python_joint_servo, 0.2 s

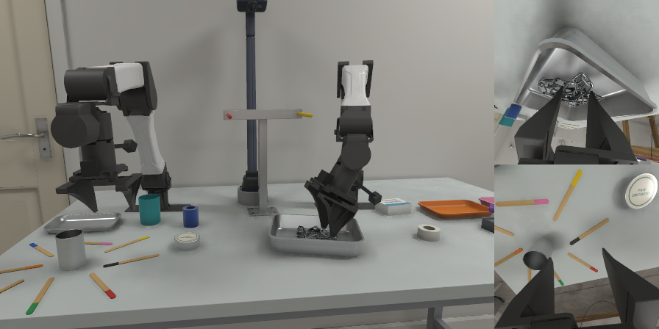R joints 1 26 73 81 89 -2, 400 -292 921, -1 2 -100, -5 100 2, 75. L joints 16 0 126 41 63 -54, 321 180 834, 7 -49 -87, 96 27 -7, 40. Camera 1043 -10 1131, -98 -1 -19, 0 100 -1
right.servo_j([0.017, 0.446, 1.279, 1.422, 1.553, -0.031])
right.gripper.move(0.075)
left.servo_j([0.272, -0.004, 2.196, 0.719, 1.097, -0.945])
left.gripper.move(0.040)

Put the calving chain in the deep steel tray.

left.servo_j([0.267, -0.038, 2.151, 0.776, 1.074, -0.945])
